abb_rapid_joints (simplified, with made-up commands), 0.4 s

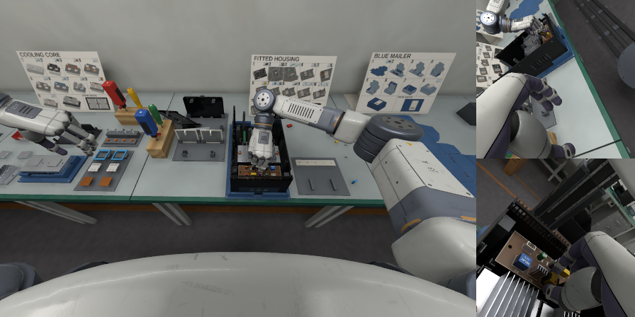R joints 75 23 -87 78 119 -103 -122, 447 -78 115, -13 13 -98, -99 4 14, 2, tips 15 37 124, 16 63 125, 7 45 63, -10 43 56, -22 42 51. L joints 57 92 -48 101 129 -88 -74, 389 429 278, 0 0 -100, -9 100 0, 54, tips 15 -12 124, 24 -81 126, 6 -82 126, -10 -40 66, -21 -39 59. Torso joints 679. Base. Head 0 54. Camera 123 0 614, 58 0 -81, 0 -100 0
T_ROB_R: MoveAbsJ [74.8,23.4,-86.9,78.2,118.5,-103.1,-122.0], v10, fine, tool0;
T_ROB_R: g_MoveTo 2.1;
T_ROB_R: Set_thumb [15.2,36.7,124.4];
T_ROB_R: Set_index [15.5,63.1,125.1];
T_ROB_R: Set_middle [6.8,44.5,63.1];
T_ROB_R: Set_ring [-10.1,43.2,55.8];
T_ROB_R: Set_little [-22.0,41.6,50.5];
T_ROB_L: MoveAbsJ [57.1,92.2,-48.0,100.6,128.6,-88.5,-73.6], v10, fine, tool0;
T_ROB_L: g_MoveTo 54.4;
T_ROB_L: Set_thumb [14.9,-12.1,124.2];
T_ROB_L: Set_index [23.7,-81.4,125.6];
T_ROB_L: Set_middle [6.0,-81.6,125.5];
T_ROB_L: Set_ring [-9.6,-39.9,66.0];
T_ROB_L: Set_little [-21.1,-39.5,59.1];
Set_torso [678.6];
Set_base [0.0,0.0,0.0];
Set_head [0.1,54.4];

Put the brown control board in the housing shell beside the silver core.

T_ROB_R: MoveAbsJ [74.5,23.0,-87.4,77.9,117.8,-103.0,-121.7], v20, fine, tool0;
T_ROB_R: g_MoveTo 0.0;
T_ROB_R: Set_thumb [17.2,48.7,120.4];
T_ROB_R: Set_index [17.3,53.3,122.4];
T_ROB_R: Set_middle [6.8,44.6,63.0];
T_ROB_R: Set_ring [-10.2,43.4,55.7];
T_ROB_R: Set_little [-21.4,41.1,50.9];
T_ROB_L: g_MoveTo 54.0;
T_ROB_L: Set_thumb [14.7,-12.1,124.2];
T_ROB_L: Set_index [23.4,-82.1,125.5];
T_ROB_L: Set_middle [6.0,-81.4,125.5];
T_ROB_L: Set_ring [-9.7,-40.0,65.5];
T_ROB_L: Set_little [-20.9,-39.5,59.2];
Set_base [0.0,0.1,0.0];
Set_head [0.0,54.3];
